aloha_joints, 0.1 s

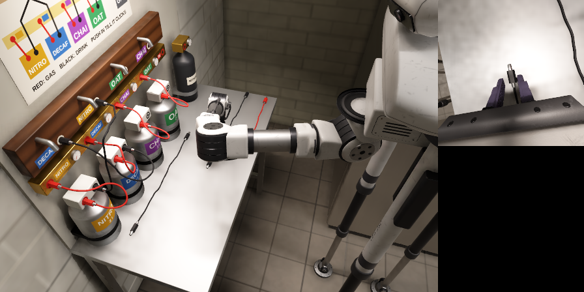R joints -24 91 113 102 -80 -91 -167, 690 -110 29, 3 41 -91, 100 -5 1, 28. Torso joints 646. Base. Camera 357 671 987, 25 -64 -73, -95 -32 -4
[-0.418, 1.594, 1.964, 1.777, -1.400, -1.595, -2.907, 0.25, 0.646, 0.000, 0.000, 0.000]

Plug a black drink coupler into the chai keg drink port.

[-0.424, 1.592, 1.987, 1.777, -1.390, -1.568, -2.904, 0.25, 0.645, 0.000, 0.000, 0.000]
